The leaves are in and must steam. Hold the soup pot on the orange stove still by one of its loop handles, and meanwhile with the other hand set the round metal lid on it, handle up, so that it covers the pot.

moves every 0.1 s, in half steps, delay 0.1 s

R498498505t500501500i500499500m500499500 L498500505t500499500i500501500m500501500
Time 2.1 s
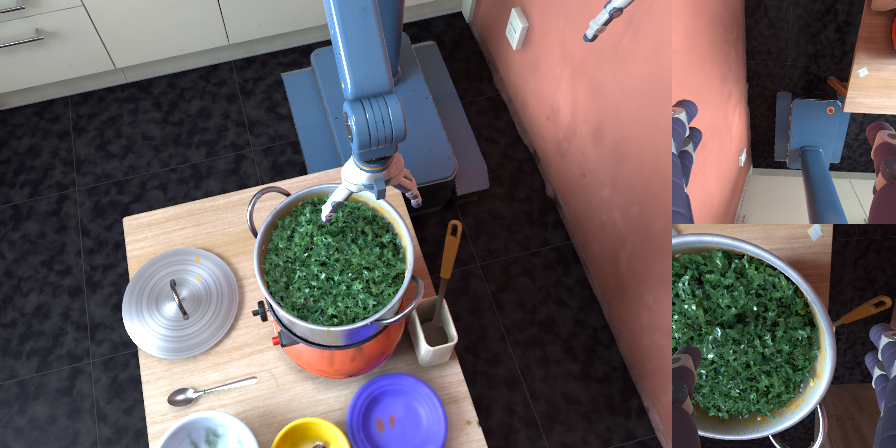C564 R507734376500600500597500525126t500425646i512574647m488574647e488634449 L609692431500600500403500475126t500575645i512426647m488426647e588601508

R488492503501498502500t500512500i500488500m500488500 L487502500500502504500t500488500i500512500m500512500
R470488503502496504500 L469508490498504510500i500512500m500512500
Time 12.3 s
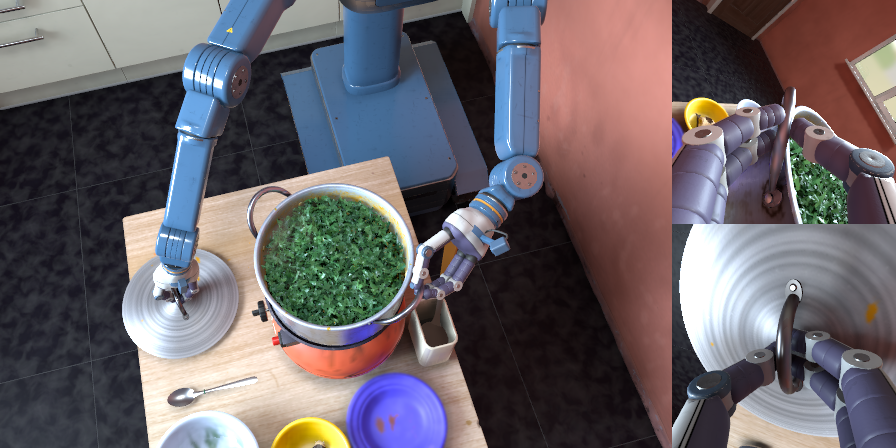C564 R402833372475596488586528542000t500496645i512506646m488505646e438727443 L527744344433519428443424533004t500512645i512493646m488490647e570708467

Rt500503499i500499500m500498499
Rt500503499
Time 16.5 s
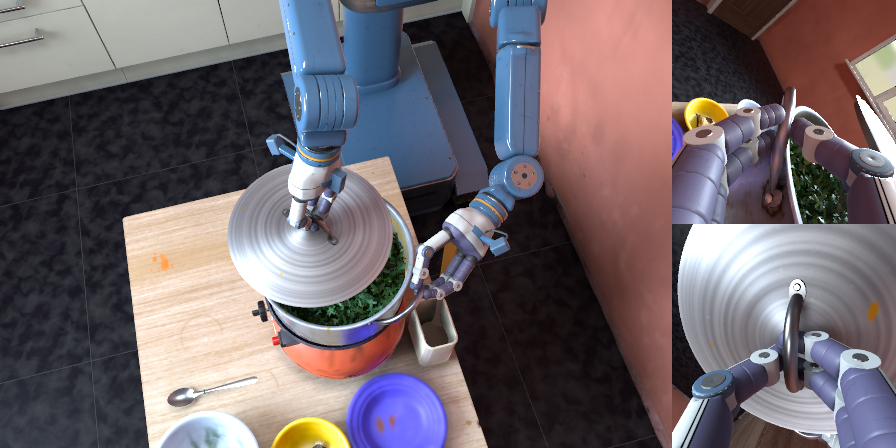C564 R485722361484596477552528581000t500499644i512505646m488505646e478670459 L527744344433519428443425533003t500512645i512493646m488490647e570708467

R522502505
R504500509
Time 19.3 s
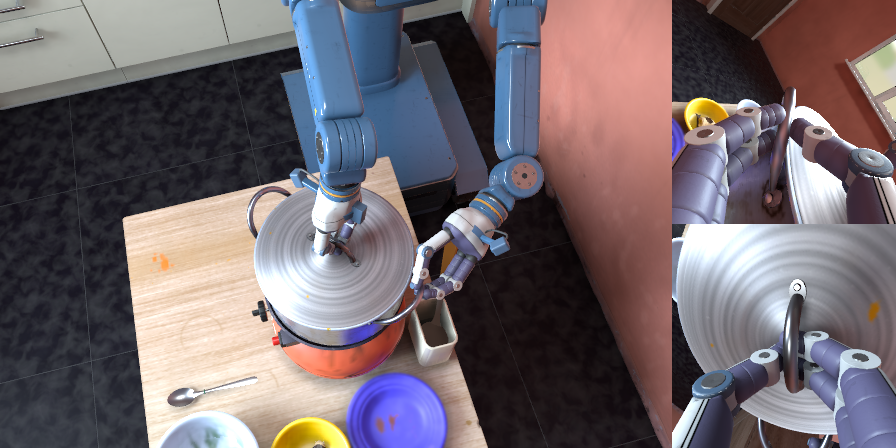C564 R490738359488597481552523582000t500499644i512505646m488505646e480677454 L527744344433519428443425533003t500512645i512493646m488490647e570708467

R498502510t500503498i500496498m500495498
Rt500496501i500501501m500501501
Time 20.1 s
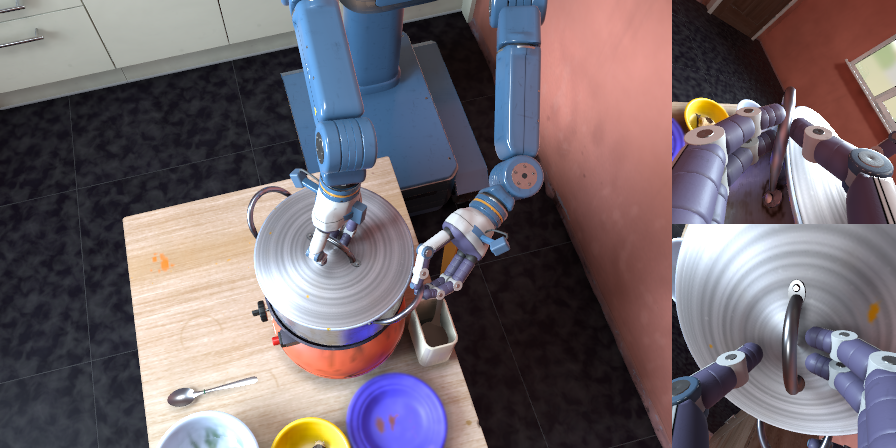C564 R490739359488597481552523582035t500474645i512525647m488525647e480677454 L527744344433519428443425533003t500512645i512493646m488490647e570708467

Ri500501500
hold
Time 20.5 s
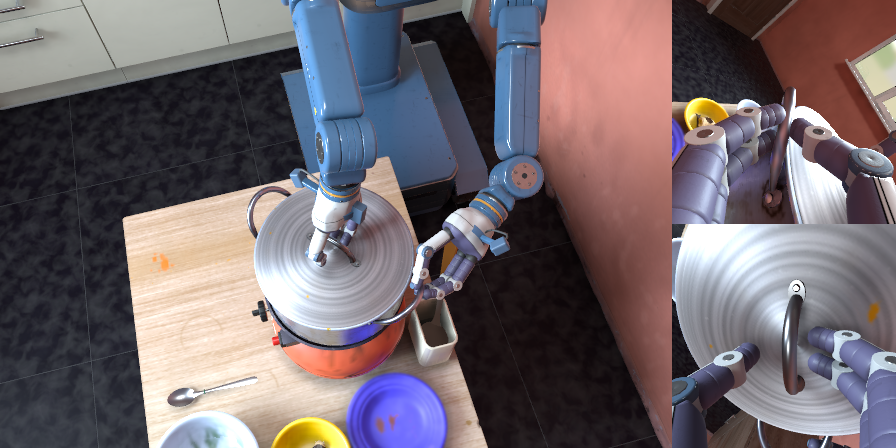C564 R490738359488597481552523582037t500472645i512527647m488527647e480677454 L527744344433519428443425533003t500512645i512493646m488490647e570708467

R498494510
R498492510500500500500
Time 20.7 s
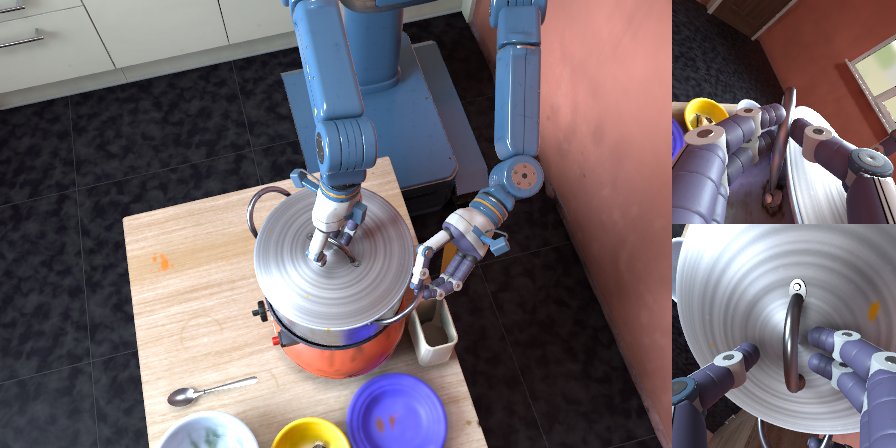C564 R490738359488597481552523582037t500472645i512527647m488527647e480677454 L527744344433519428443425533003t500512645i512493646m488490647e570708467

R498490510
R497490508
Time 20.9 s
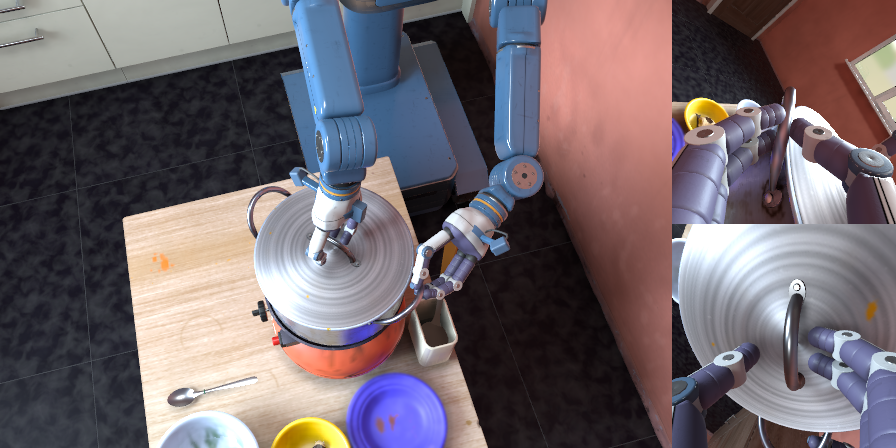C564 R490737359488597481552522582037t500472645i512527647m488527647e480677454 L527744344433519428443425533003t500512645i512493646m488490647e570708467

R498488510
R498488510
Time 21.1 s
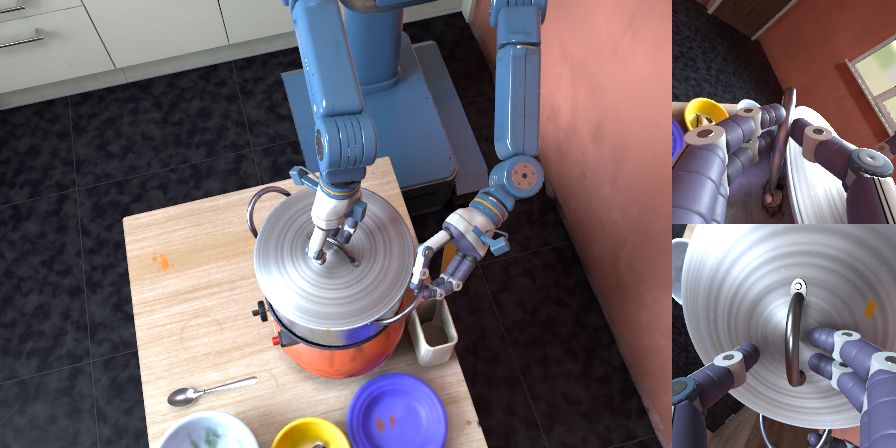C564 R490736359488597481552522582037t500472645i512527647m488527647e480677454 L527744344433519428443425533003t500512645i512493646m488490647e570708467

R498488510
R498488510 Lt500493497i500501499m500507497
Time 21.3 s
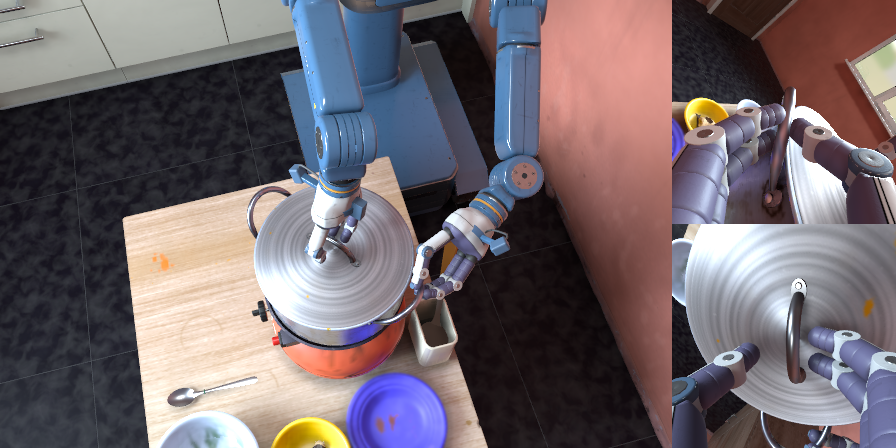C564 R490735359488597481552522582037t500472645i512527647m488527647e480677454 L527744344433519428443425533003t500512645i512493646m488490647e570708467

R498492510 Lt500492496i500502499m500508496
R498496510 Lt500493497i500501499m500507497
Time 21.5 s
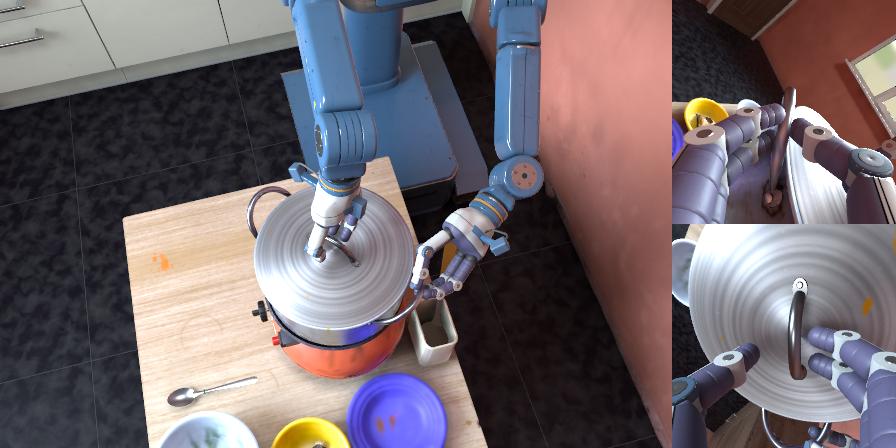C564 R490734359488597481552522582037t500472645i512527647m488527647e480677454 L527744344433519428443425533004t500512645i512492646m488490647e570708467

Lt500492496i500503499m500508496
Lt500491496m500509496
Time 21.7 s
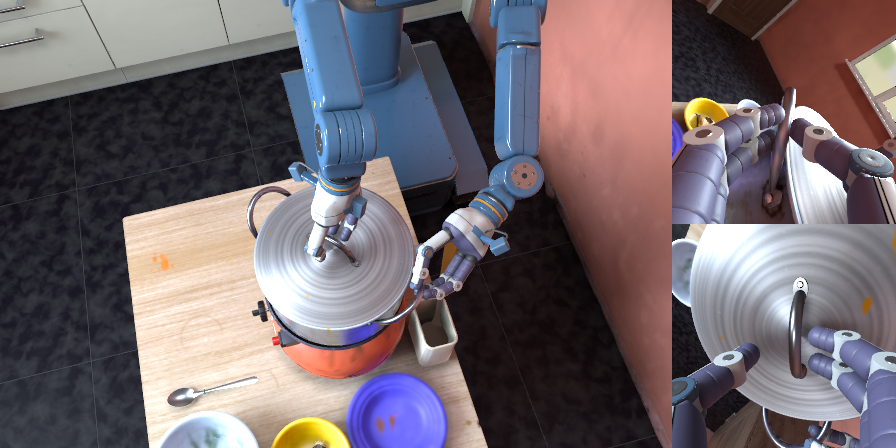C564 R490733359488597481552522582037t500472645i512527647m488527647e480677454 L527744344433519428443425533004t500512645i512492646m488490647e570708467

Lt500490496i500504499m500510496
R493492514 Lt500495498i500502499m500505498
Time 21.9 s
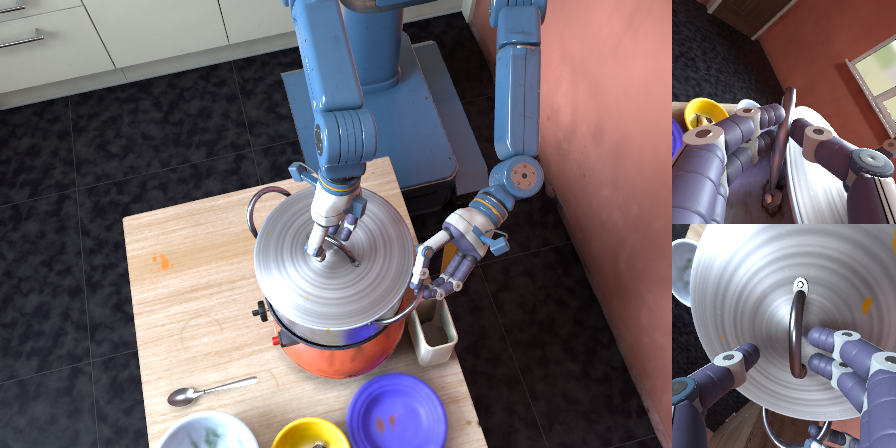C564 R490733359488597481552522582037t500472645i512527647m488527647e480677454 L527744344433519428443425533003t500512645i512492646m488490647e570708467

R488478521 Lt500501500i500499500m500500501
R479466532 Lt500502500i500497500m500498500
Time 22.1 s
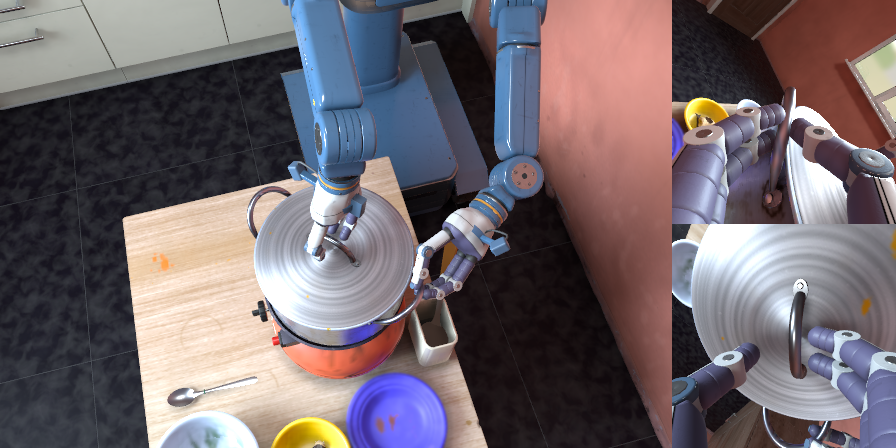C564 R490732360488597481552522582037t500472645i512527647m488527647e480675455 L527744344433519428443424533005t500513645i512492646m488490647e570708467

R476460538 Lt500504500i500495500m500496500
R470458545 Lt500510500i500488500m500488499
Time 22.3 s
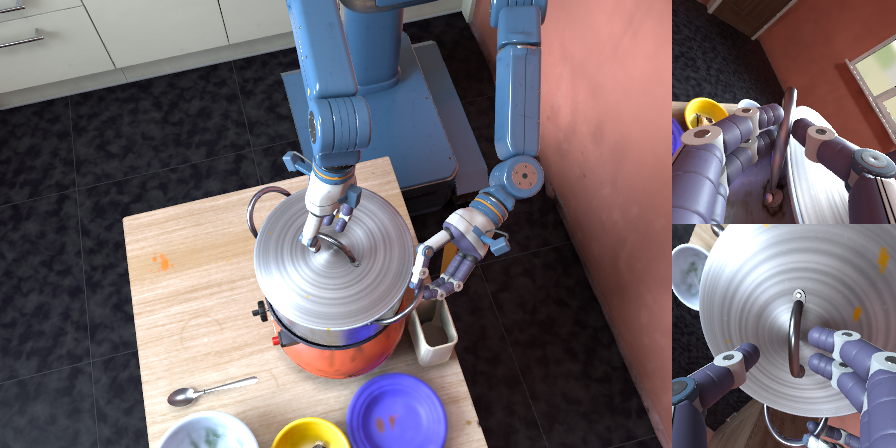C564 R487728363488597481552523582037t500472645i512527647m488527647e478671458 L527744344433519428443424532009t500515645i512490646m488488647e570708467

R466460555 Lt500516499i500484500m500484499
R462464566 L504494527t500510500m500488500
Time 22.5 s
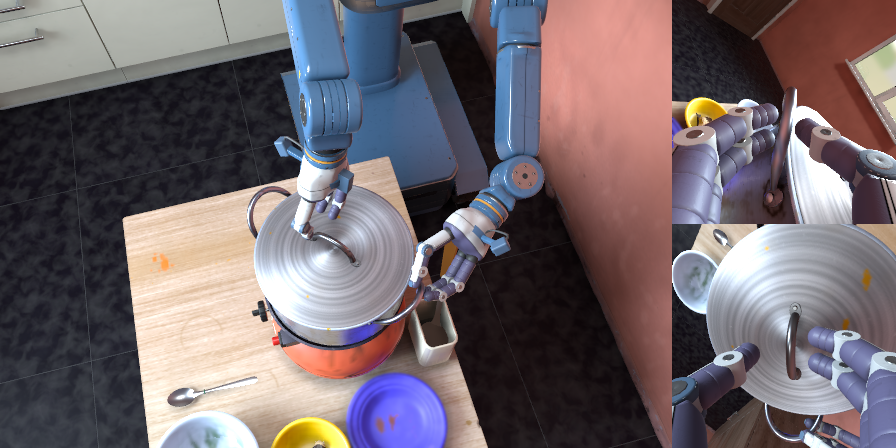C564 R484724368488597481552523582037t500472645i512527647m488527647e475666463 L527744344433519428443424532025t500523645i512482646m488480647e570708467

R459464572 L516490539m500494500
R460466574 L531486552
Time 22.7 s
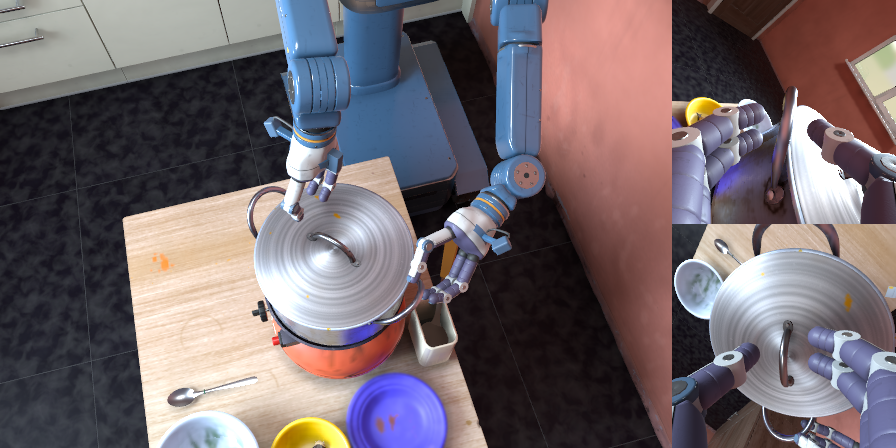C564 R481721373488597481552523582037t500472645i512527647m488527647e473663467 L528744345433519428443424532035t500527645i512476646m488475647e570707468

R460466574 L542482562
R462468571 L553476570498500501500
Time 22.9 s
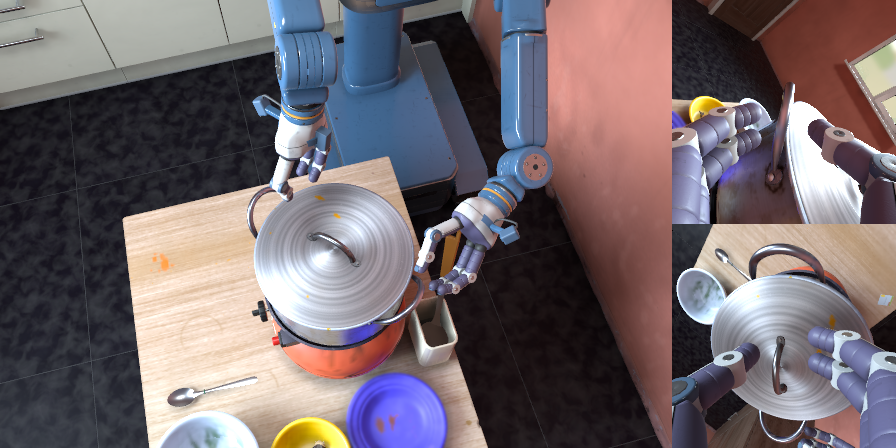C564 R476717382488597480552523582037t500472645i512527647m488527647e466655477 L534742351434519428443424532036t500527645i512474646m488474647e570696471

R467470562 L561468578
R475478549 L560466576
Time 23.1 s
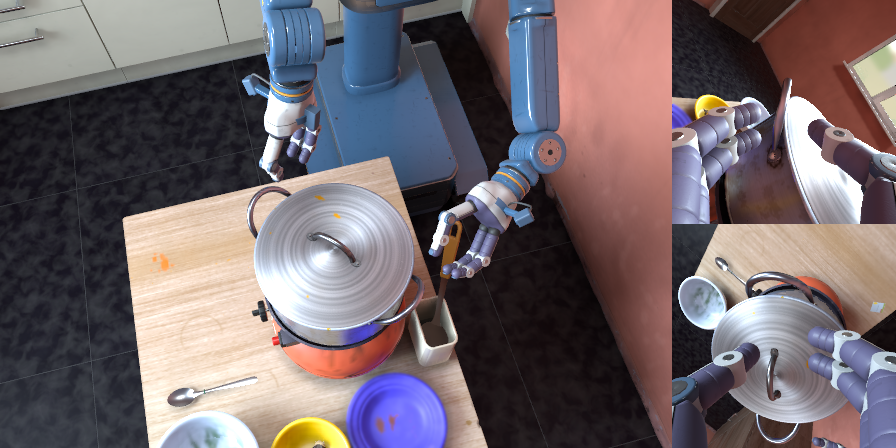C564 R473714388488597480552523582037t500472645i512527647m488527647e462652483 L540739359434518427443425533036t500527645i512474646m488474647e571687475

R483484534 L553468566
R488492521 L542476551
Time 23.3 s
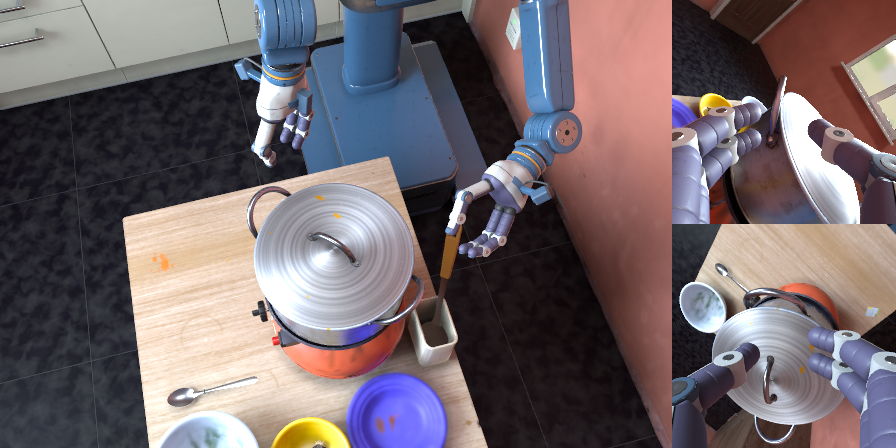C564 R471713391488597480552523582037t500472645i512527647m488527647e460651486 L546736365434518427443425533036t500527645i512474646m488474647e573680479

L528484536
R498498505500500500500 L515490522
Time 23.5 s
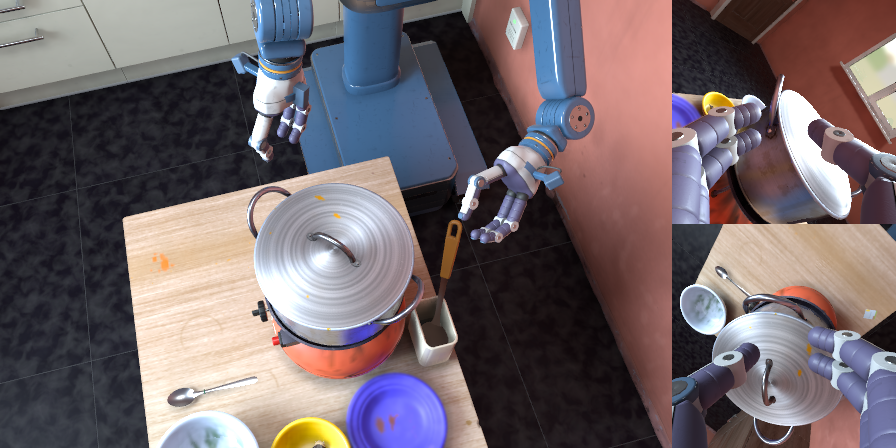C564 R470712392488597481552523582037t500472645i512527647m488527647e459651487 L550734369434518427443425533036t500527645i512474646m488474647e575677481

hold
L499496507
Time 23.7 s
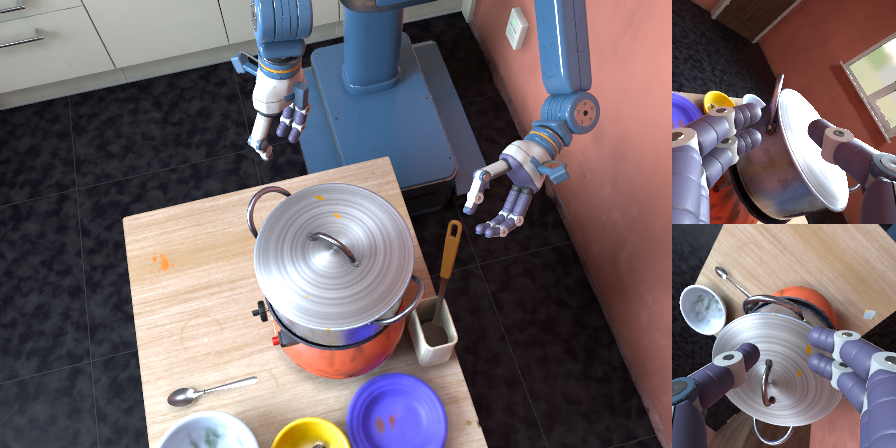C564 R470712392488597481552523582037t500472645i512527647m488527647e459651487 L551734370434518427443425533036t500527645i512474646m488474647e576676482

hold
hold
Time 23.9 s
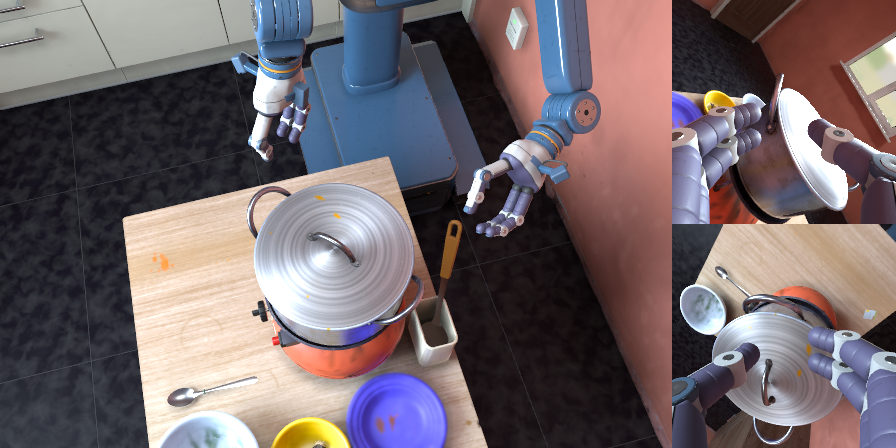C564 R470712392488597481552523582037t500472645i512527647m488527647e460651488 L551733370434518427443424533036t500527645i512474646m488474647e576676482

hold
hold
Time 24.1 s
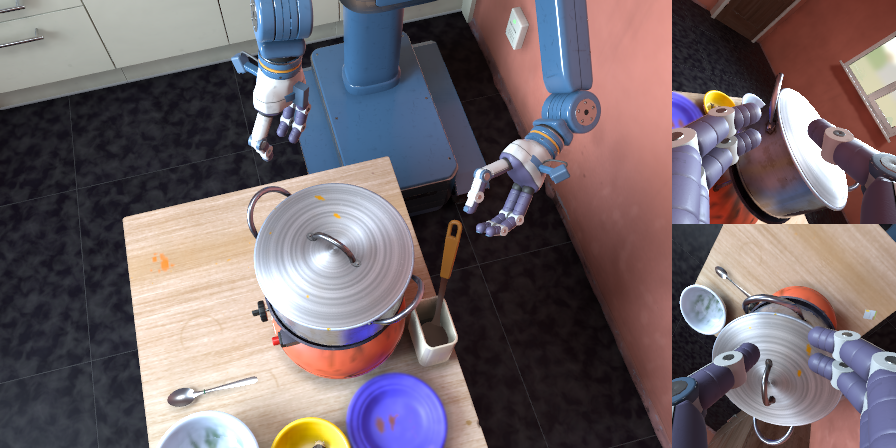C564 R470712392488597481552523582037t500472645i512527647m488527647e460651487 L551733370434518427443424533036t500527645i512474646m488474647e576676482

L496498506
hold
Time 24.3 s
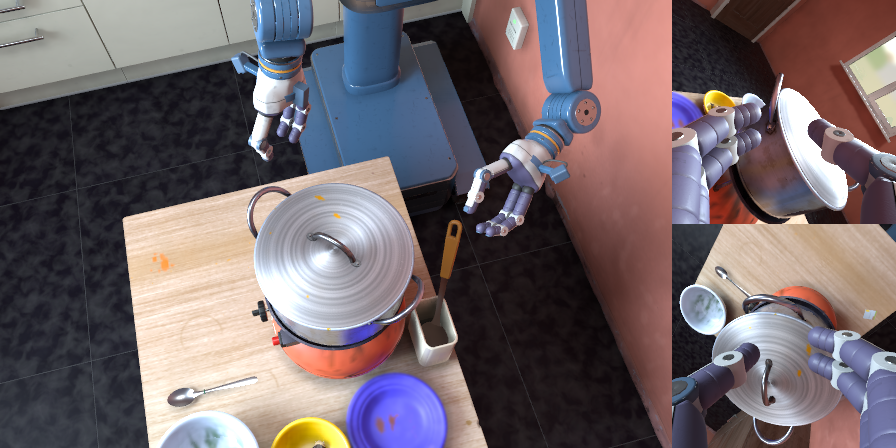C564 R470712392488597481552523582037t500472645i512527647m488527647e460651487 L551733370434518427443424533036t500527645i512474646m488474647e576676482

L496496506
hold
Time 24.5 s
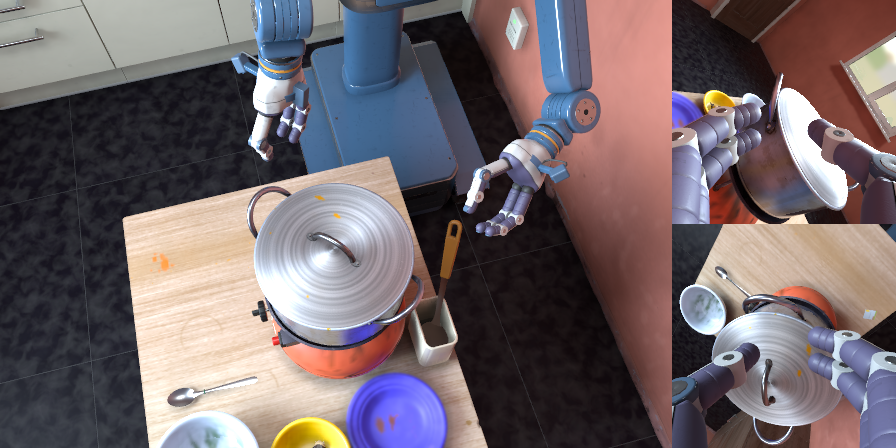C564 R470712392488597481552523582037t500472645i512527647m488527647e460651487 L550733370434518427443424533036t500527645i512474646m488474647e575676482

hold
hold
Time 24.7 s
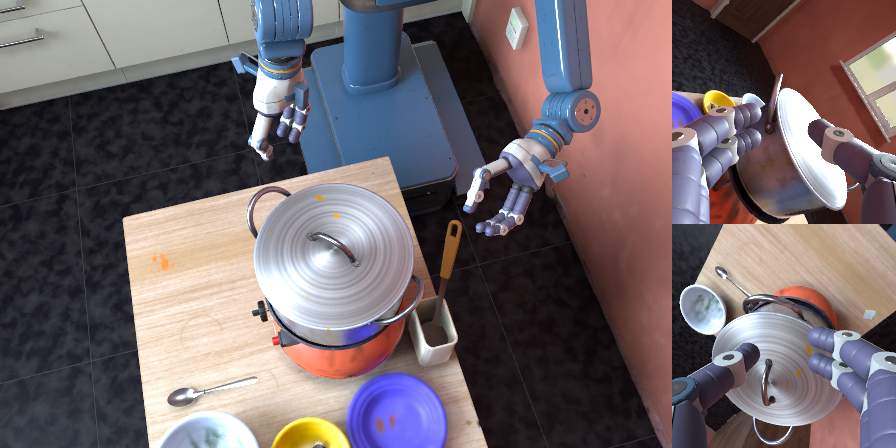C564 R470712392488597481552523582037t500472645i512527647m488527647e460651487 L550733370434518427443424533036t500527645i512474646m488474647e575676482

hold
hold
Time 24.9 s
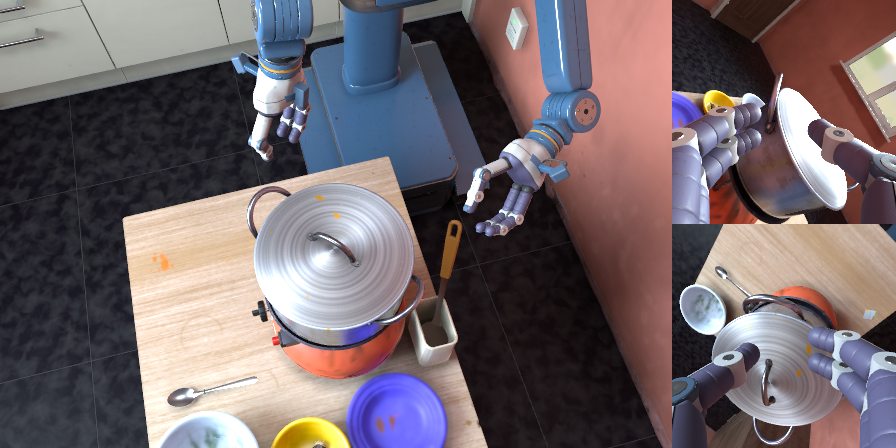C564 R470712392488597481552523582037t500472645i512527647m488527647e460651487 L550733370434518427443424533036t500527645i512474646m488474647e575676482

hold
hold
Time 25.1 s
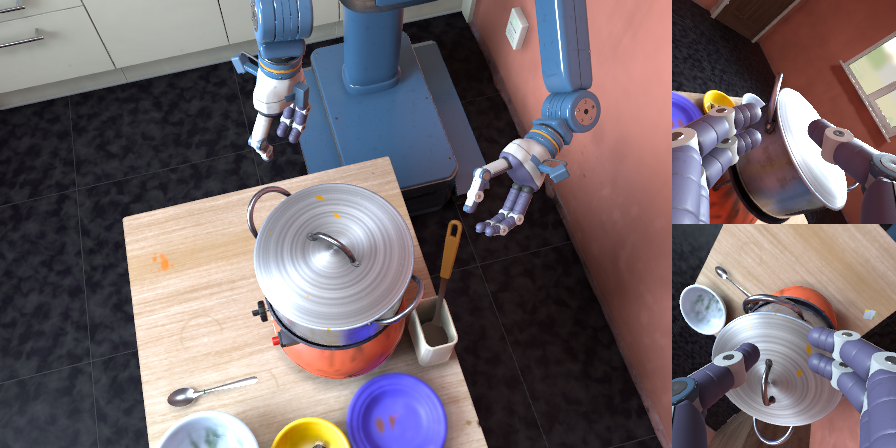C564 R470712392488597481552523582037t500472645i512527647m488527647e460651487 L550733370434518427443424533036t500527645i512474646m488474647e575676482

hold
hold
